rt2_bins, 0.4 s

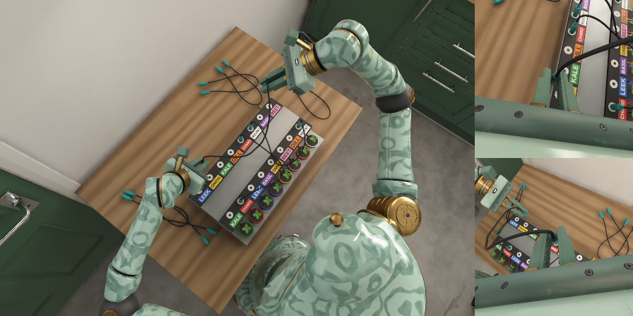R 552 -170 369, 40 58 -71, 83 -56 1, 12. L 547 47 162, 19 -69 -69, -96 -28 1, 11. Base. Camera 291 176 1030, 22 -24 -95, -63 -77 5

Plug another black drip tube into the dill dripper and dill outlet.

0 88 90 73 126 128 123 254 121 82 120 128 127 124 255 128 128 128
